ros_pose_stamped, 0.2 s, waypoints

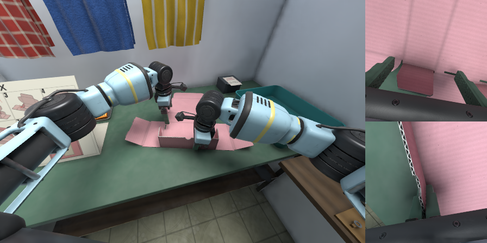R 518 -5 803, 0 13 -99, 100 8 1, 3. L 681 140 827, 8 -5 -99, -99 -8 -8, 110. Base. Head 7 44. Camera 222 10 1222, 71 9 -69, 13 -99 0
right_pose: {position: {x: 0.5178, y: -0.0047, z: 0.8027}, orientation: {x: -0.677, y: -0.733, z: -0.050, w: 0.044}}
right_gripper: {position: 0.0027}
left_pose: {position: {x: 0.6811, y: 0.1402, z: 0.8267}, orientation: {x: -0.733, y: 0.679, z: -0.049, w: 0.009}}
left_gripper: {position: 0.1100}
base: {forward: 0.0000, left: 0.0000, turn_left: 0.000}
head: {pan: 0.129, tilt: 0.768}

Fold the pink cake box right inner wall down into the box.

right_pose: {position: {x: 0.5168, y: -0.0039, z: 0.7907}, orientation: {x: -0.677, y: -0.733, z: -0.046, w: 0.048}}
right_gripper: {position: 0.0000}
left_pose: {position: {x: 0.6801, y: 0.1576, z: 0.8224}, orientation: {x: -0.733, y: 0.678, z: -0.052, w: 0.008}}
base: {forward: 0.0000, left: 0.0001, turn_left: 0.000}
